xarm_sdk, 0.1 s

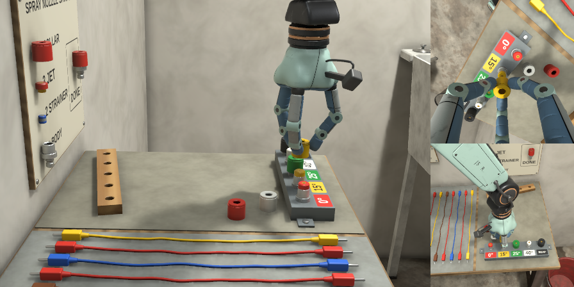R 264 -242 98, -1 0 -100, 96 29 -1, 22, tips 0 -19 147, 16 9 147, -18 10 146. Camera 229 575 373, 19 -92 -33, -98 -21 2
arm.set_servo_cartesian([264.2, -241.8, 98.0, -179.7, -0.1, 107.0])
arm.set_gripper_position(134)
arm.move_thumb(0.0, -18.6, 146.7)
arm.move_index(15.7, 9.4, 146.8)
arm.move_middle(-18.2, 10.2, 146.1)

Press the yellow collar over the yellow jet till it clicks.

arm.set_servo_cartesian([264.4, -242.0, 97.9, -179.6, -0.2, 107.0])
arm.set_gripper_position(43)
arm.move_thumb(0.0, -14.3, 145.3)
arm.move_index(9.6, 6.1, 144.4)
arm.move_middle(-13.9, 7.4, 144.0)
